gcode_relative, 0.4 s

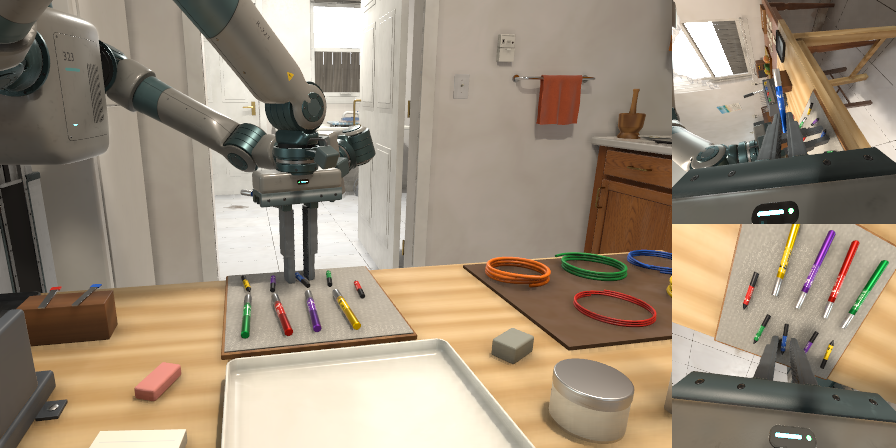R 589 -358 22, 0 0 -100, -93 -38 0, 21. L 554 -260 125, -59 -77 -26, 16 21 -97, 10. Camera 611 -1061 296, 5 96 -27, 100 -5 0

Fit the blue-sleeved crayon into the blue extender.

T1 G91 G1 X-2.6 Y0.8 Z6.6 A0.2 B-0.2 C0.7 S0.2
T2 G91 G1 X0.0 Y0.0 Z0.0 A0.0 B0.0 C0.0 S0.2
